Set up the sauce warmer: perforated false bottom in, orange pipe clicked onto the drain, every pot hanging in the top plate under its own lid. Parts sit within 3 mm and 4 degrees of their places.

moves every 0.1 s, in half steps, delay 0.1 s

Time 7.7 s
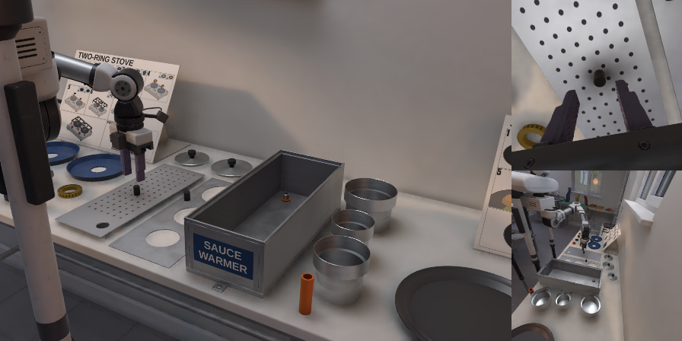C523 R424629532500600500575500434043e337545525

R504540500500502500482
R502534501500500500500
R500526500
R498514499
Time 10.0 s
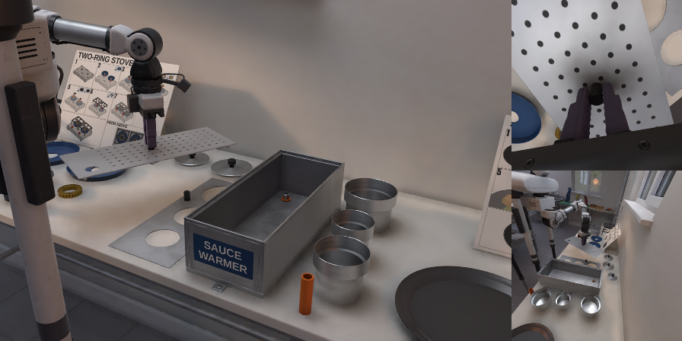C523 R438603525499600499534499406015e348537531

R565484467500566500500
R565492467500564500500
R564496468500564500500
R564498468498566499500
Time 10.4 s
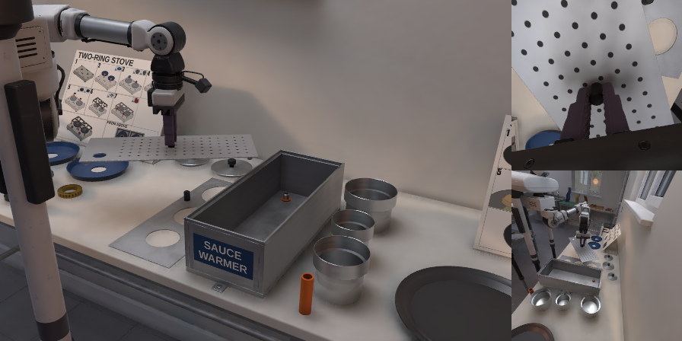C523 R451600518499600500487500401015e364538540

R564498468498566499500
R564498468499564497500
R564496468501564498500
R564496468500566500500
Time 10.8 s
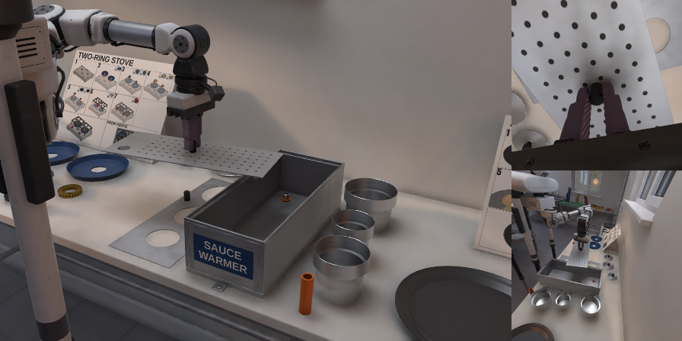C523 R465600511500600499442499418015e380541545

R564496468500566500500
R562498467500564500500
R562498467501564498500
R565496467499566497500
